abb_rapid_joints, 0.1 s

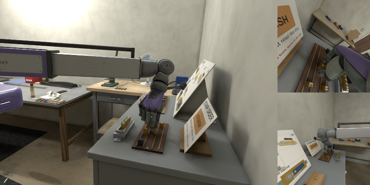R joints -26 89 288 -31 -109 120, 748 227 986, 0 0 -100, -16 -99 0, 9, tips 15 28 122, 15 67 123, 6 36 87, -9 31 78, -18 32 70. Torso joints 706. Base. Camera 870 -349 1260, -30 92 -24, 95 32 4
MoveAbsJ [-26.1,89.1,287.9,-31.3,-109.1,120.2], vmax, fine, tool0;
g_MoveTo 8.6;
Set_thumb [15.0,28.0,122.1];
Set_index [15.3,67.0,122.7];
Set_middle [6.3,36.2,87.1];
Set_ring [-8.6,31.2,78.2];
Set_little [-18.4,31.7,70.5];
Set_torso [705.7];
Set_base [0.0,0.0,0.0];

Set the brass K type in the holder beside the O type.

MoveAbsJ [-26.0,89.0,287.8,-31.3,-109.0,120.3], vmax, fine, tool0;
g_MoveTo 5.7;
Set_thumb [15.0,32.0,122.1];
Set_index [15.3,66.0,122.7];
Set_middle [6.3,36.2,87.2];
Set_ring [-8.7,31.4,77.4];
Set_little [-18.1,32.0,71.1];
Set_base [0.1,0.0,0.0];
